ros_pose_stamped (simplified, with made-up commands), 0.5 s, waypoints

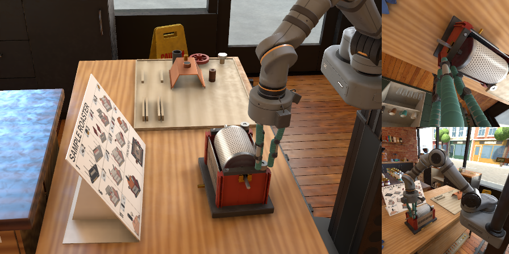R 444 350 165, 0 0 -100, 96 -27 0, 24. Base. Camera 741 1271 877, -10 -83 -54, -99 11 2
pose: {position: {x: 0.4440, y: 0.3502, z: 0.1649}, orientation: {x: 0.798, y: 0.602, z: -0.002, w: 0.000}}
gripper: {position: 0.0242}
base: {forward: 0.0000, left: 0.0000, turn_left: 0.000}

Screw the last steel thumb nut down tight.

pose: {position: {x: 0.4441, y: 0.3502, z: 0.1637}, orientation: {x: 0.996, y: 0.091, z: -0.003, w: 0.000}}
gripper: {position: 0.0152}
base: {forward: 0.0000, left: -0.0001, turn_left: 0.000}
